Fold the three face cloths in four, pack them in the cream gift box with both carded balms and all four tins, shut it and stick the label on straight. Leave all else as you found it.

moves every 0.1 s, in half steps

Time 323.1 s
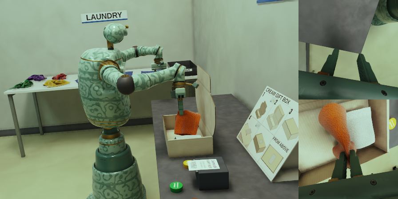C516 R532622598501595469501469405009e467574580 L511617786500600500400500498041e467566844

hold
hold
hold
hold
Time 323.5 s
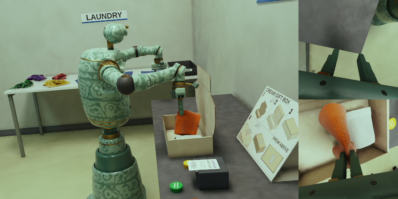C516 R532622598501595469501469405009e467574580 L511617786500600500400500498041e467566844

hold
hold
hold
hold
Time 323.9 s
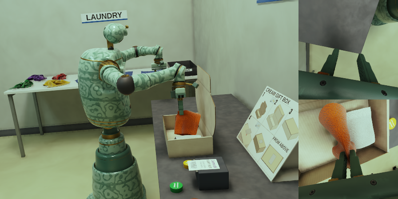C516 R532622598501595469501469405009e467574580 L511617786500600500400500498041e467566844

hold
hold
hold
hold
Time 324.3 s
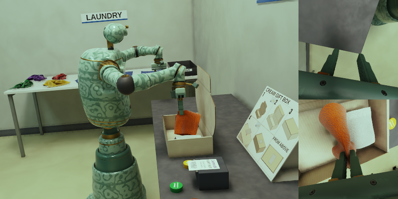C516 R532622598501595469501469405009e467574580 L511617786500600500400500498041e467566844

hold
R499508501
R499518501497500500500
R498522504
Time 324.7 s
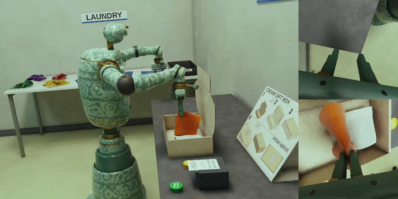C516 R532625598500595468501468405009e468575581 L511617786500600500400500498041e467566844

R498520504497498500500
R498518507497498500500
R498518507
R498518510497500500500
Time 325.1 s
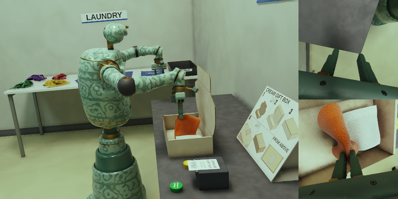C516 R532629600501594467502467406009e468576581 L511617786500600500400500498041e467566844

R498518510
R499516514
R499514517
R498512521
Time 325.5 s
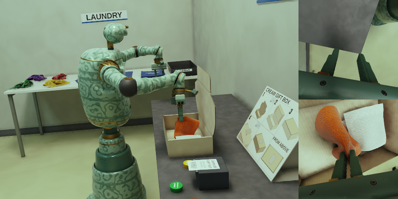C516 R532633603501594466502466406009e470578582 L511617786500600500400500498041e467566844

R498512524
R499512528
R500512530
R499512531
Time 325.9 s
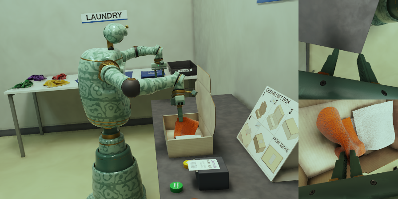C516 R532635609501594466502466406009e473579583 L511617786500600500400500498041e467566844

R497512532
R499514531
R499516528
R499518528503500500500
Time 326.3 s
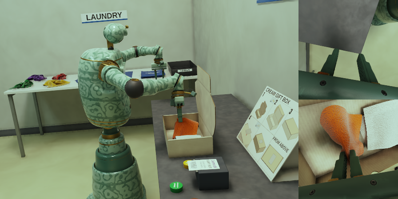C516 R531639615501594466502466406009e476581586 L511617786500600500400500498041e467566844

R499518528506500500500
R499518528508500500500
R499518525508500500500
R500518524507500499500
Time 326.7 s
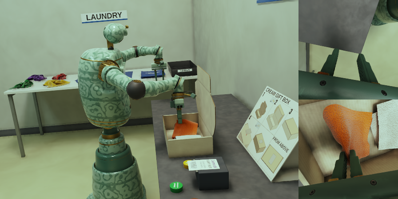C516 R531643621500596472502472404009e478583587 L511617786500600500400500498041e467566844

R499520523506500500500
R498520524506500500500
R499518523507500499500
R499516520508500500500
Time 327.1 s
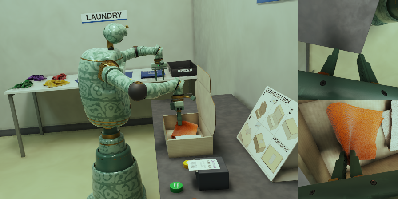C516 R531647626500597476502476403009e479585588 L511617786500600500400500498041e467566844

R498516518508500500500
R499516520508500500500
R498516518508498500500
R499516517508500500500
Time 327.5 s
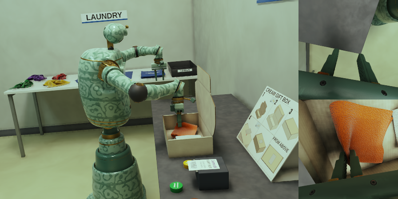C516 R531651630500598481502481402009e480587589 L511617786500600500400500498041e467566844

R498516515508500500500
R498516515507500499500
R498514513507500499500
R500508508
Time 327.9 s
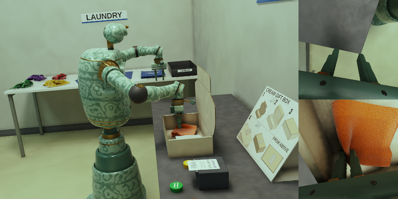C516 R531654633500599486502486401009e480589590 L511617786500600500400500498041e467566844

hold
hold
hold
R500500500503496500500
R500500500503492500500
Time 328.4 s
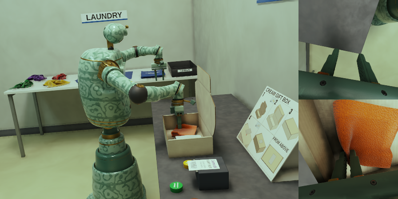C516 R531654633500599486504486401009e480589590 L511617786500600500400500498041e467566844

R500500500501488501500
R500498500503486503500
R500498500503486503500
R500500500501486501500
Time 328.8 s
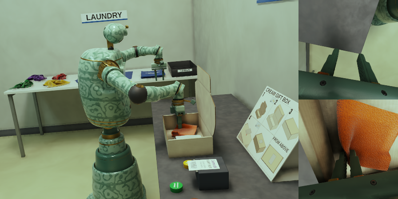C516 R531654633500599487513487402009e479589590 L511617786500600500400500498041e467566844

R500500500501486501500
R500498500503486503500
R500498500501488501500
R500500500501488501500
